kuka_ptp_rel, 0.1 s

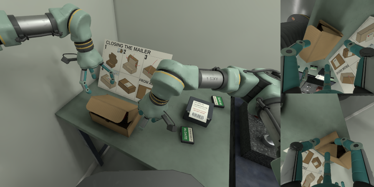R joints 83 26 -78 127 -137 111 152, 405 -31 151, 17 21 -96, -4 98 20, 46, tips 0 -31 147, 27 16 146, -27 16 146. L joints 111 31 -108 84 -98 99 51, 552 169 218, -2 -8 -100, 85 53 -6, 99, tips 0 58 147, 50 -29 147, -50 -29 147. Torso joints 434. Base. Camera 109 -2 574, 72 -2 -69, -2 -100 0

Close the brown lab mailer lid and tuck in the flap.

R: PTP_REL {A1 -0.01, A2 0.01, A3 0.00, A4 -0.06, A5 0.02, A6 -0.02, A7 -0.06}
R: GRIP(46.0)
L: PTP_REL {A1 -0.11, A2 -1.07, A3 0.03, A4 1.06, A5 -0.52, A6 -0.10, A7 2.12}
L: GRIP(100.5)
